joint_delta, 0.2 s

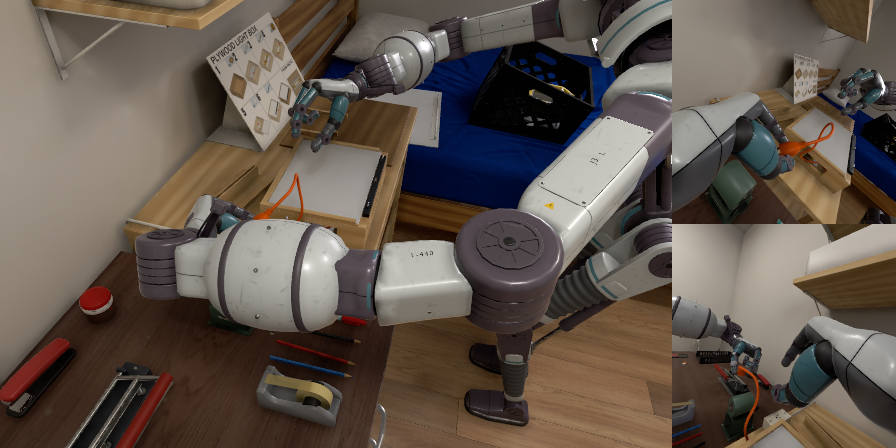R joints 84 28 -77 110 10 -22 77, 673 240 255, 18 75 -64, 61 42 67, 23, tips 21 26 153, 23 83 154, 8 54 92. L joints 83 63 -67 62 143 -81 -29, 701 457 177, -46 -67 -58, -82 57 0, 10, tips 21 -35 153, 24 -75 155, 9 -56 78. Torso joints 476. Base. Camera 379 1039 764, 20 -72 -66, -95 -30 4

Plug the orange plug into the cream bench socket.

R517495481440514643476499t500505500i500500500m501500501 L501477498508506486510490t503477493i503522491m500500501 B500500500
